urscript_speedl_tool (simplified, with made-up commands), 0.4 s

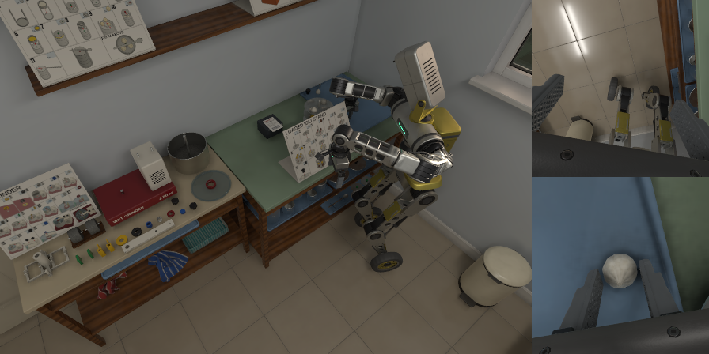R 469 1322 1584, 0 100 0, -89 0 -47, 39. L 249 988 843, 0 100 0, -12 0 99, 110. Base. Camera 2154, -2 76 64, 100 3 0

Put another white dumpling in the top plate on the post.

right: speedl(in_tool([0.000, 0.000, 0.008, 0.00, 0.00, 0.00]), a=5)
right: rq_move(175)
left: speedl(in_tool([0.000, 0.000, 0.000, 0.00, 0.00, 0.00]), a=5)
left: rq_move(0)
set_base([0.000, 0.000, 0.000])
